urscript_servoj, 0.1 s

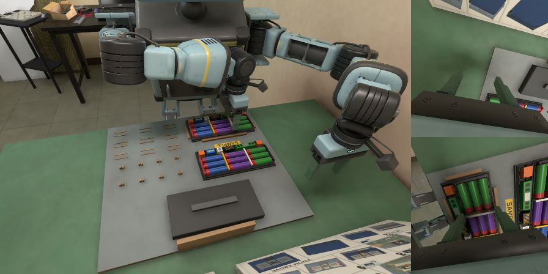R joints 137 -8 -97 105 -78 78 13, 314 116 49, 0 0 -100, 99 12 0, 67. L joints 125 42 -83 81 91 -100 -134, 596 286 99, 0 0 -100, 11 -99 0, 69. Torso joints 342. Base. Camera 879 -70 546, -70 12 -71, 14 99 3
servoj([2.3845, -0.1351, -1.6882, 1.8285, -1.3553, 1.3602, 0.2298]) # right
rq_move(99) # right
servoj([2.1816, 0.7314, -1.4428, 1.4097, 1.5843, -1.7460, -2.3459]) # left
rq_move(94) # left
set_torso([0.342])
set_base([0.000, 0.000, 0.0000])

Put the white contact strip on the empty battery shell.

servoj([2.3721, -0.1373, -1.7031, 1.8302, -1.3704, 1.3484, 0.2327]) # right
rq_move(106) # right
set_base([0.000, 0.000, -0.0001])
